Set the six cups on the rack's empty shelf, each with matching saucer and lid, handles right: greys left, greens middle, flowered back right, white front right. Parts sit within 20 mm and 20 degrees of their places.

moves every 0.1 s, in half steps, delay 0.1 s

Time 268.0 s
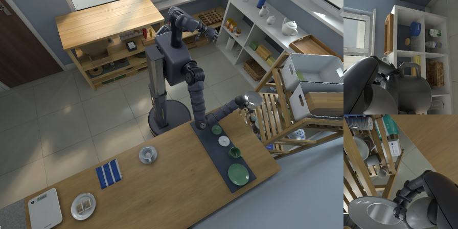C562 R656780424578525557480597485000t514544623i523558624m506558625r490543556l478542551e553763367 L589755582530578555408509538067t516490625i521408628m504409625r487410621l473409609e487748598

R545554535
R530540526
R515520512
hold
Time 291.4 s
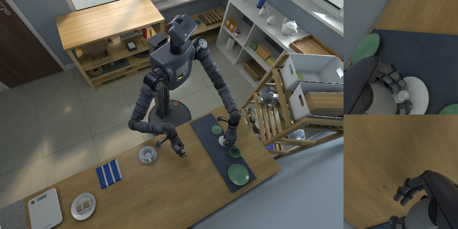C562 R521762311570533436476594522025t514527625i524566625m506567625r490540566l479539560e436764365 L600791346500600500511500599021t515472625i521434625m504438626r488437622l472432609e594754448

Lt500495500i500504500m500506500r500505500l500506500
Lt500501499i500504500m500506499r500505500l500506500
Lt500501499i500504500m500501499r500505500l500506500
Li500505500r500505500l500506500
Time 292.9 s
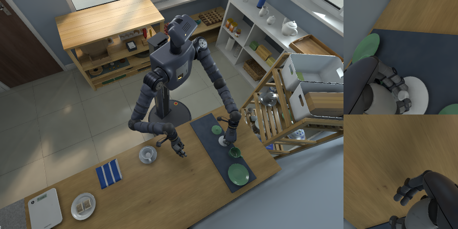C562 R521762311570533436476594522025t514527625i524566625m506567625r490540566l479539560e436764365 L600791346500600500511500599011t515469624i521442625m504444625r488449622l473446610e594754448

L499480503
L497460507
L489446521
L478442544
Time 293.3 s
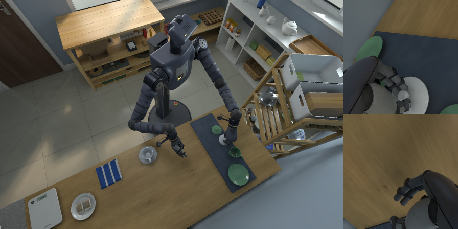C562 R521762311570533436476594522025t514527625i524566625m506567625r490540566l479539560e436764365 L599785348500600500511500599011t515469624i521442625m504444625r488449622l473447610e594754448

L466448570
L459458589e526528561
L456464596e538514568
L453468595e536508565
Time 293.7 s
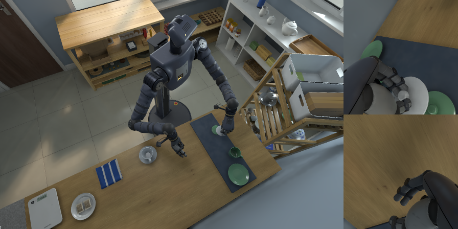C562 R521762311570533436476594522025t514527625i524566625m506567625r490540566l479539560e436764365 L592774364500600499510501599010t515469624i521442625m504444625r488449622l473447610e599758458

L451468596503502501500
L451468596
L451466596
L455468594
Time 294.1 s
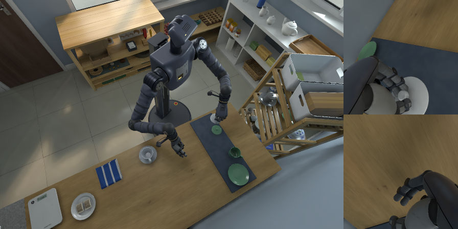C562 R521762311570533436476594522025t514527625i524566625m506567625r490540566l479539560e436764365 L581767385500600499511501599010t515469624i521442625m504444625r488449622l473447610e605761472

L465472576
L474480554
L486490527
L495498508
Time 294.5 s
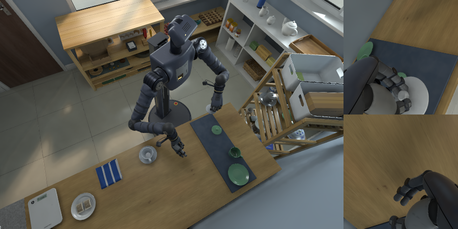C562 R521762311570533436476594522025t514527625i524566625m506567625r490540566l479539560e436764365 L574762400500600499511501599010t515469624i521442625m504444625r488449622l473447610e607762480

hold
hold
hold
B500500504
B500500511
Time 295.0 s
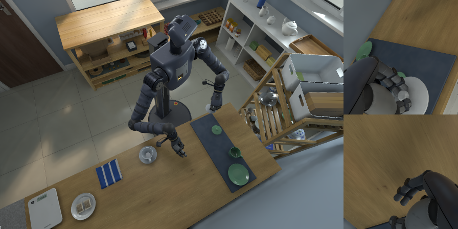C562 R521762311570533436476594522025t514527625i524566625m506567625r490540566l479539560e436764365 L574762400500600500511500599010t515469624i521442625m504444625r488449622l473447610e607762480

B500500520
B500500529
R503500501 B500500537
L502500503 B500500543
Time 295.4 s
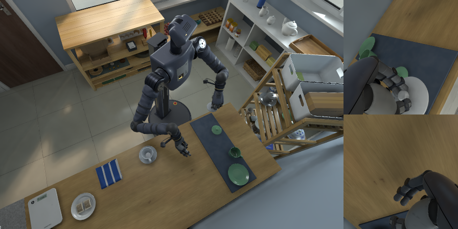C562 R530762313573533440475594521025t514527625i524566625m506567625r490540566l479539560e442764361 L578762404500600500506500600010t515469624i521442625m504444625r488449622l473447610e606762486

R501498502 B500500550
R501498502 B500500556
B500500562
R501500502 B500500566
